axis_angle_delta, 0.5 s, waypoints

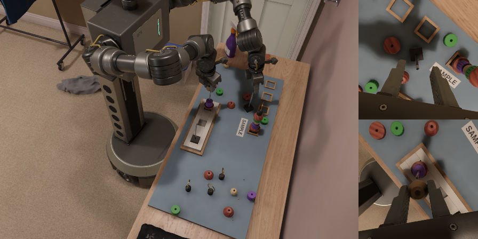R 458 -3 206, 5 20 -98, 97 -26 -1, 29. L 632 130 181, 14 10 -98, 57 -82 -1, 40. Camera 825 -878 1236, -31 51 -81, 86 52 0

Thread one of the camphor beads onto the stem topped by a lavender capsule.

right position: 0.2 1.3 -0.5; gripper: 2.3
left position: 0.0 0.0 0.0
